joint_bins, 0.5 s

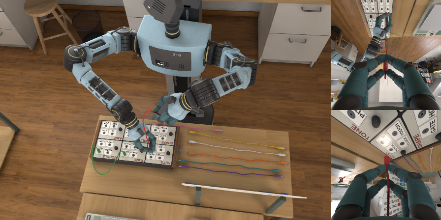R joints 116 34 -115 105 101 -34 -79, 532 12 149, 36 57 -74, -84 53 0, 2, tips 19 -6 131, 19 12 131, -19 5 131, -19 -6 131. L joints 131 26 -95 51 -36 94 48, 516 84 464, 8 -66 -75, 99 13 0, 0, tips 19 3 131, 19 -6 131, -19 -10 130, -19 8 130. Torso joints 647. Base. Camera 965 296 1383, -45 -19 -87, -26 96 -8

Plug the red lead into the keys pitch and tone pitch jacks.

143 147 156 105 184 75 69 0 128 128 128 128 128 128 128 128 128 128 128 128 111 187 121 200 119 102 118 1 128 128 128 128 128 128 128 128 128 128 128 128 127 128 128 128
